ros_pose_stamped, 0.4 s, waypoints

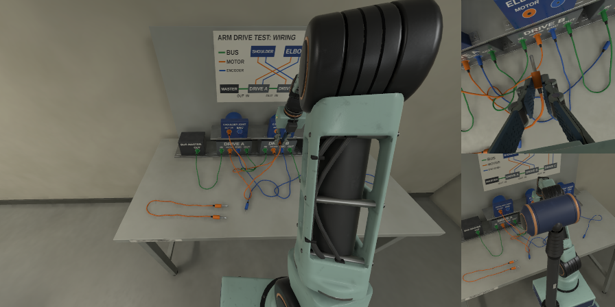R 589 -57 213, 30 0 -95, 0 -100 0, 14. Base. Camera 3 139 663, 74 3 -67, 4 -100 0
pose: {position: {x: 0.5893, y: -0.0569, z: 0.2126}, orientation: {x: 0.988, y: 0.000, z: 0.151, w: 0.001}}
gripper: {position: 0.0144}
base: {forward: 0.0000, left: 0.0000, turn_left: 0.000}

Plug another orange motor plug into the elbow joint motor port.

pose: {position: {x: 0.6504, y: -0.0769, z: 0.1897}, orientation: {x: 0.987, y: 0.030, z: 0.160, w: 0.000}}
gripper: {position: 0.0000}
base: {forward: -0.0001, left: 0.0001, turn_left: 0.000}
